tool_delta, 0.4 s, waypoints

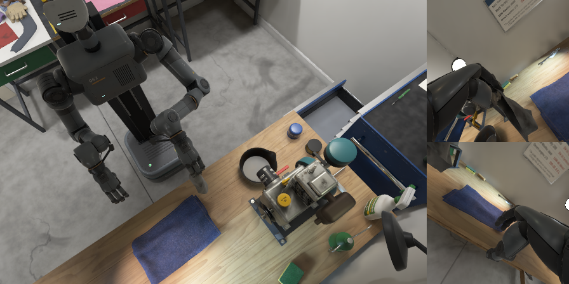R -451 1072 258, 10 99 -13, 54 -16 -83, 60, tips 17 9 124, 27 85 125, 6 85 125, -16 85 121. L -121 942 292, 25 90 -35, -51 43 74, 0, tips 16 -48 119, 24 -57 124, 6 -57 123, -13 -51 121. Base. Camera 2045, -5 91 40, 100 5 0

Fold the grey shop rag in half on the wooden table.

R500500499500500500501t500500500i500500500m500500500r500500500 L500503498t504479488i498520491m500509496r500500500 B502500500
